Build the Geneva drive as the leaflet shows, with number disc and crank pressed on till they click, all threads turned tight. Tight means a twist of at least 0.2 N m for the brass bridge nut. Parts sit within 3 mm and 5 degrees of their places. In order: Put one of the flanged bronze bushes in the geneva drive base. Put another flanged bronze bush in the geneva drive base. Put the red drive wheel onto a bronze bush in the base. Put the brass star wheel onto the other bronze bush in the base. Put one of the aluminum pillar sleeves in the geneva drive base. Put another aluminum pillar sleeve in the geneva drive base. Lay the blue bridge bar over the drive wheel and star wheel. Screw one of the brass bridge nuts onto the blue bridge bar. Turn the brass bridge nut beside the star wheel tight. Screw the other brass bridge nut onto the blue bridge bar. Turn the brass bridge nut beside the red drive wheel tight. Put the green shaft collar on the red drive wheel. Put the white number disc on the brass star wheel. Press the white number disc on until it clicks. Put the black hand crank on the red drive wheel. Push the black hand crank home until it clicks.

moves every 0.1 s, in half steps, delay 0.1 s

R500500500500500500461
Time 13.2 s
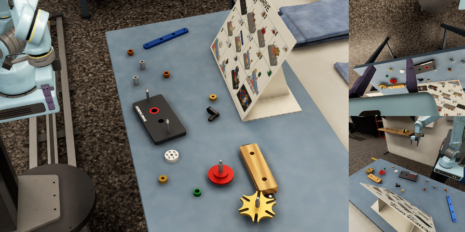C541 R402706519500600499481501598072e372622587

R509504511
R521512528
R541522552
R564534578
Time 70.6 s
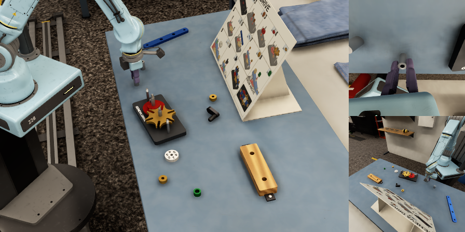C541 R451760594500600500542500409017e407639596

R504450494
R511434480e460472485
R516428458e462474475
R524432436e473482470
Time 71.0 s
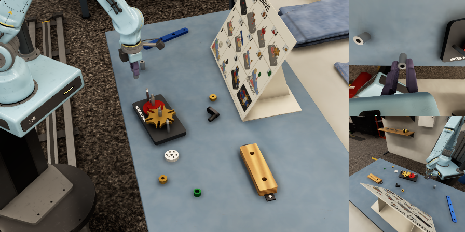C541 R452749592500600500542500409017e401634595

R532442426e487492466
R535460418e501502464
R534478416e514512463
R534492416
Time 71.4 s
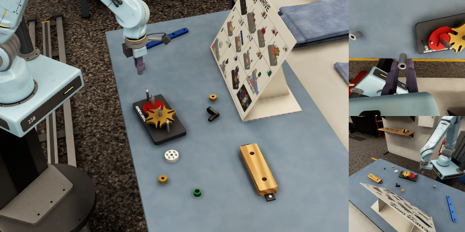C541 R458736576500600500542500409017e397632587

R534496416
R533498417
R534498416
R533498419
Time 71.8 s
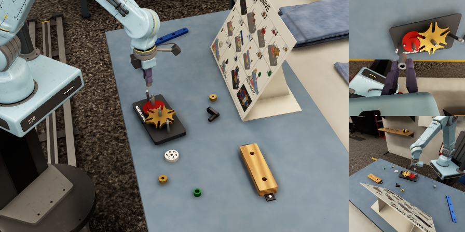C541 R465735557500600500542500409017e402637579

R533498419
R533498417
R534498416
R530506427
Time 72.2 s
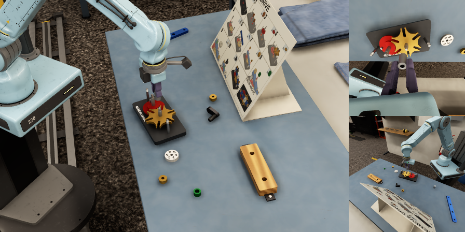C541 R472734539500600500542500409017e408644570

R523520444499500498500
R516528462
R508526483
R501516497
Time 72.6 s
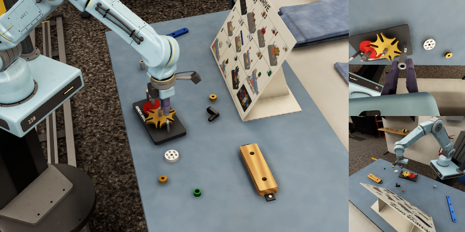C541 R478738526500600500542500409017e414652562

hold
R500502500
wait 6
R500502500
R498506501
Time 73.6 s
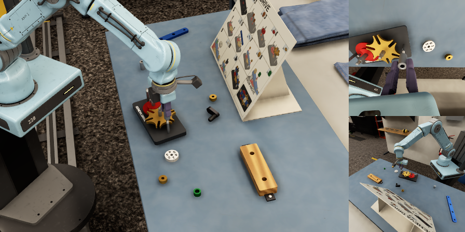C541 R478740525500600500542500409017e414653562

R499510503498500501500
R501510502
R500510500
R499510498
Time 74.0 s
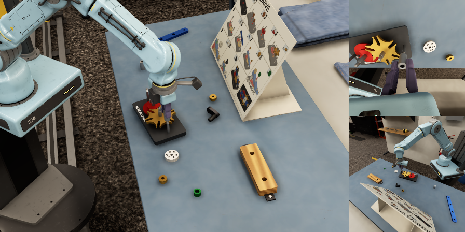C541 R478742526500600499542499409017e415653562

R500510500
R500510500
R500512500e500504491
R500512500
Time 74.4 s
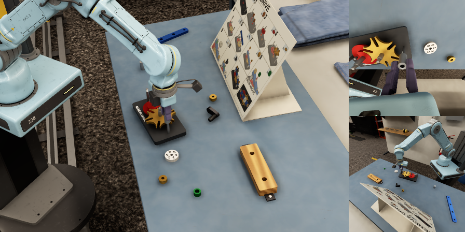C541 R478744526500600499542499409017e416654562

R500512500
R500516500
R500520500
R502502499
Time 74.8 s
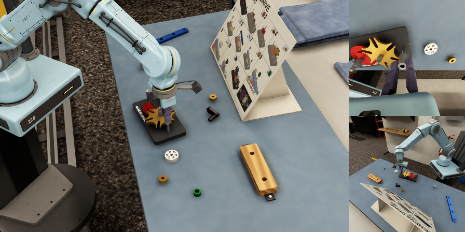C541 R478745526501600499542499409017e415654561

hold
R500502500
hold
hold
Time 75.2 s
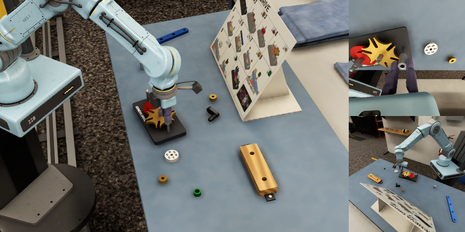C541 R478745526500600499542499409017e416654561

hold
R500498500
R500498500
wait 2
R500502500
R501502502
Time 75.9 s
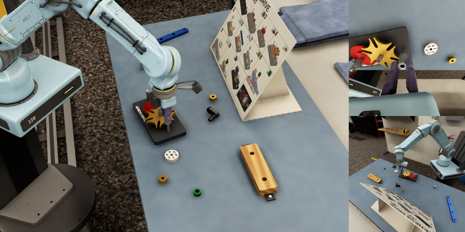C541 R478745526500600499542499409017e415654561

R501502502
hold
R498502501
hold
R497502499
R499502498
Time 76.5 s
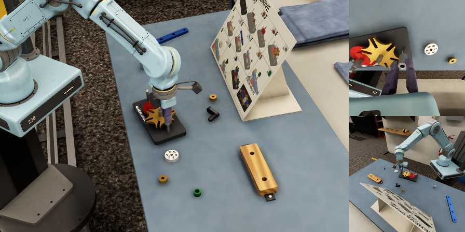C541 R478745526500600499542499409017e416654561

hold
R500504500
R500508500
R500512500
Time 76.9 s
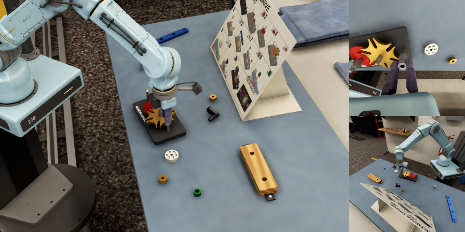C541 R478746526500600499542499409017e416655561

R500512500
R500510500
R500508500
R500510500
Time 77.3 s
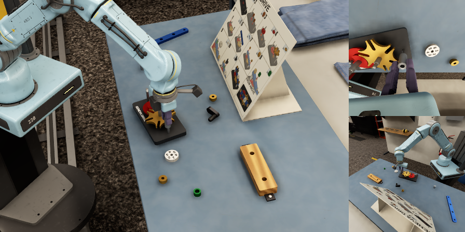C541 R478748526500600499542499409017e417656560

R500510500
R500510500
R500510500
R500510500
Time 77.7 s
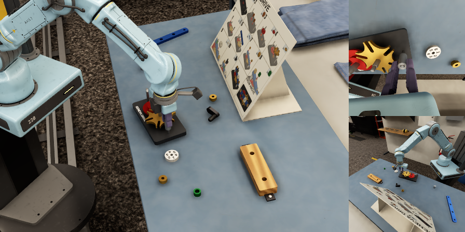C541 R478751526500600499542499409017e417657560

R500510500
R500510500
R500510500
R500510500
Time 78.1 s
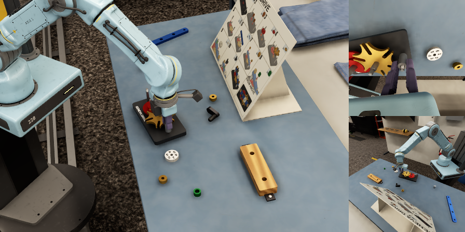C541 R478753526500600499542499409017e418658560

R500510500
R500510500
R500508500
hold
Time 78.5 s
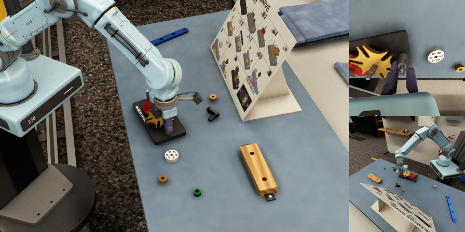C541 R478755526500600499542499409017e419659559

R500504500
hold
hold
R500500500
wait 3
R500500500500500500510
R500500500500500500508
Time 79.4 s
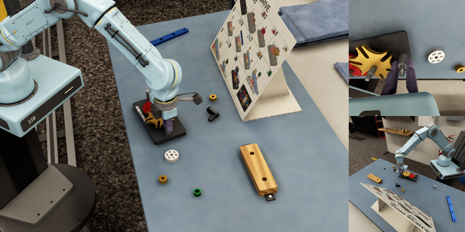C541 R478755526500600499542499409017e419659559

hold
hold
hold
hold
R500496500
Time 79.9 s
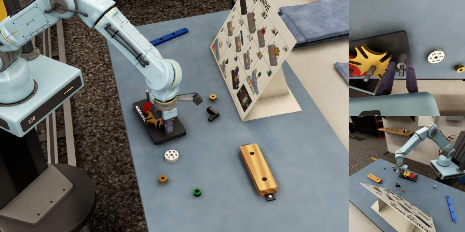C541 R478755525500600499542499409024e419659559

R502484499
R502466499
R499444503
R495434513500496500500
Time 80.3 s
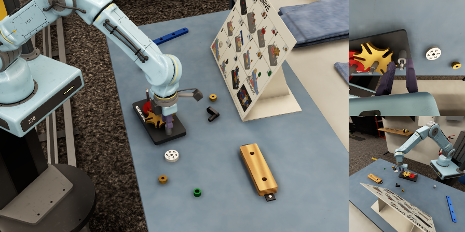C541 R478750525500600499542499409025e418657560

R490444546502486499500
R482468581500476500500
R476486603500468500500
R473494615501464502500
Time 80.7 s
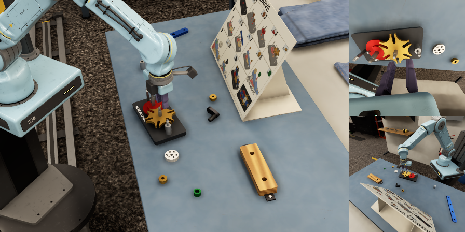C541 R475740538501600499553499415025e412648566

R471498621501464502500
R472500622500464500500
R472500622500462500500
R472500622501462502500e480476542
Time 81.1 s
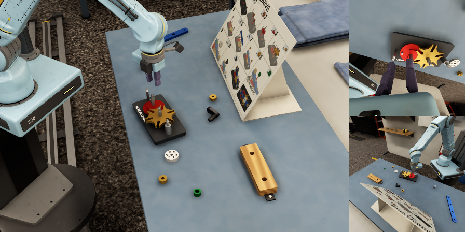C541 R469740565501600499575499434025e406640578

R471500621501464502500e481482540
R472500618500464500500e482484543
R472500622500464500500
R472500622501462502500
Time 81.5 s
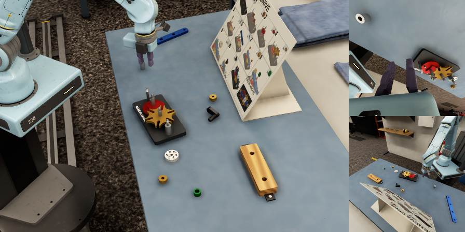C541 R463740592500600499591499458025e402635588

R473506611501466502500
R476514601500470500500
R486530566500480500500
R493548532503490501500
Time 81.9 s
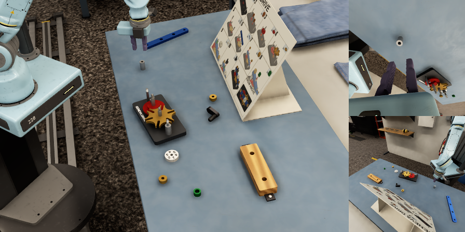C541 R457742615500600499598500481025e401634598

R498546510
R499530503
R500516500
hold
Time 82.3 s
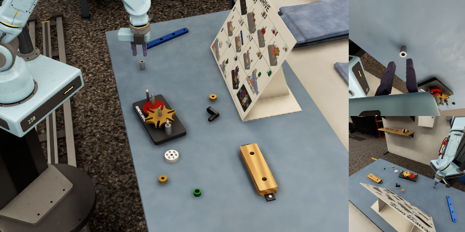C541 R457751618500600500599500483025e406638601

hold
R500500500
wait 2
R500512500
R502526499
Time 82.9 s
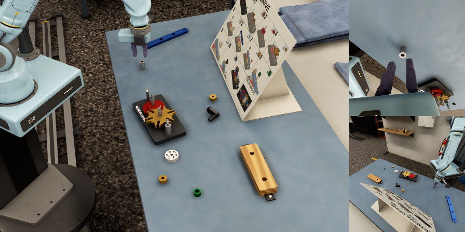C541 R457751618500600500599500483025e406638601

R502536499
R500540500
R498530501
R498516501
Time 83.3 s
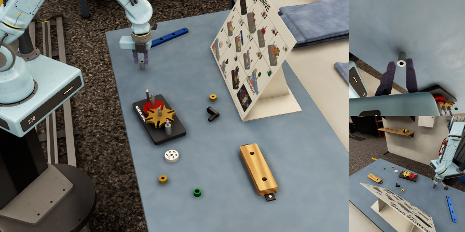C541 R457759618500600500599500483025e410642602

R497506499499500498500
hold
R500500500
hold
hold
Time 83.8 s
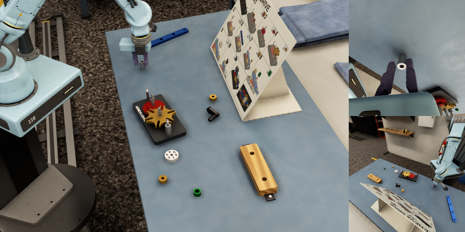C541 R457760618500600500599500483025e411643602

R500500500500500500475
hold
hold
hold
hold
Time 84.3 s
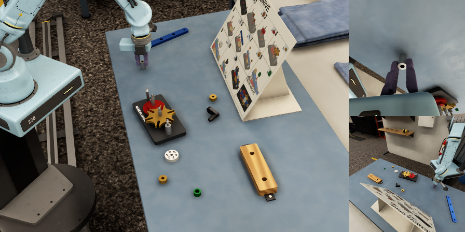C541 R457760618500600500599500483017e411643602

hold
R501492497
R501478488
R504468470
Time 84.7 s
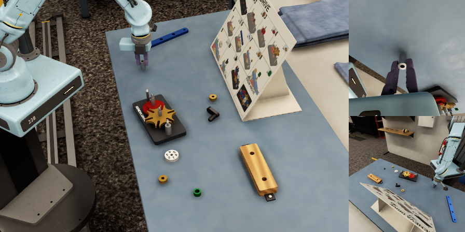C541 R457759617500600500599500483016e411643602

R507468444
R510468421
R511466409e482484440
R511464407
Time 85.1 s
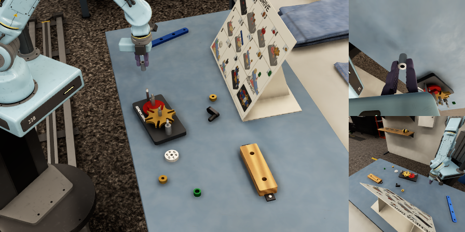C541 R459752603500600500599500483016e407639595

R512464405
R511464407
R513464408
R511466414497500499500
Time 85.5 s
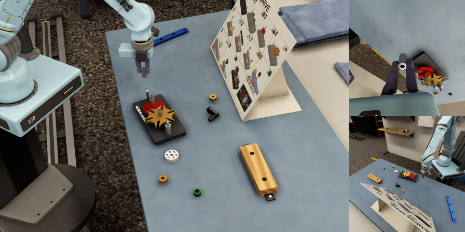C541 R461743583500600500599500483016e403636583

R509470419
R508482435
R506504464
R502514486
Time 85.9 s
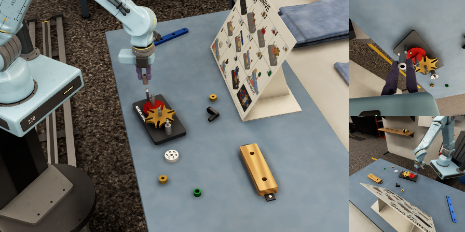C541 R463738567501600499599499483016e400635576

hold
hold
hold
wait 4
R502502499
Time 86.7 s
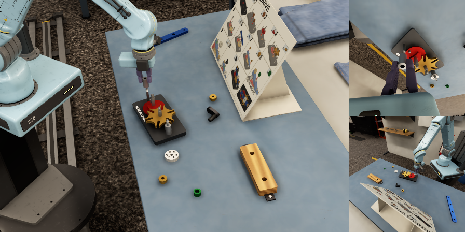C541 R463740566501600499599499483016e401636575

hold
R499506498
R499508498502500499500
R502510499
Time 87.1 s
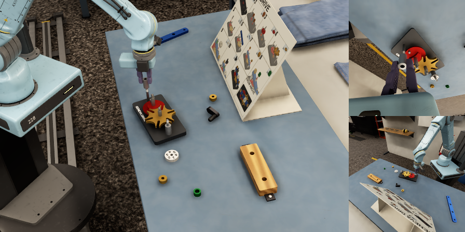C541 R463741566501600499599499483016e401637575

R500510500
R500510500
R500512500
R500512500
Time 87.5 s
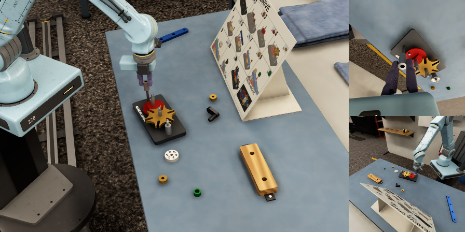C541 R463743566501600500599499483016e402637574

R500510500
R500510500
R500512500
R500514500
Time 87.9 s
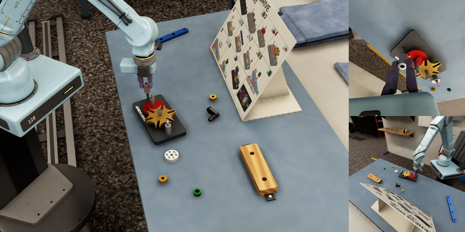C541 R463745566501600499599499483016e403638574

R500520500
R500500500
hold
hold
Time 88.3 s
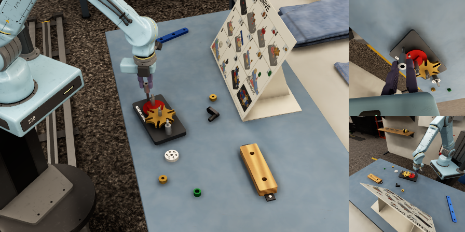C541 R463745566501600500599499483016e403638574

hold
hold
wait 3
R500498500498500501500
R500500500
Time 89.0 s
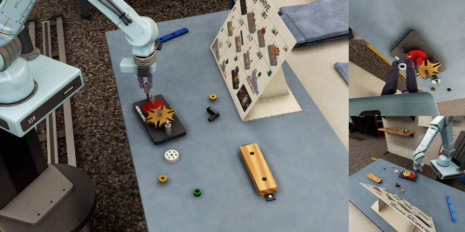C541 R463745566501600499599499483016e403638574

R501502502
R502504499
R502502499
R501500502
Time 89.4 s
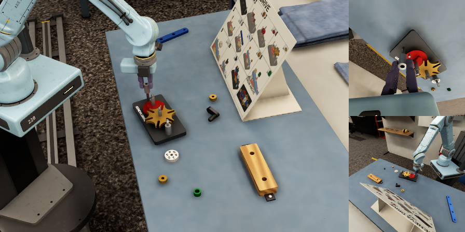C541 R463746566501600499599499483016e404639574

R498500501
R497502499
hold
R501502497
